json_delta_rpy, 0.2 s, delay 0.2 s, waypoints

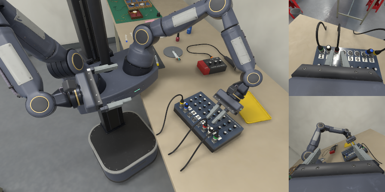R 361 -104 375, 14 99 -7, 90 -16 -41, 110. L 518 226 111, -4 -69 -72, -100 5 0, 21. Base. Camera 760 -275 768, -58 37 -73, 56 83 -2

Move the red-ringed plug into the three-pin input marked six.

{"right": {"position": {"x": -0.5, "y": 0.4, "z": 0.2}}, "left": {"position": {"x": -1.5, "y": -11.1, "z": -10.0}, "rotation": {"roll": 0.1, "pitch": 0.0, "yaw": -0.2}}, "base": {"forward": 0.0, "left": 0.6, "turn_left": 0.0}}
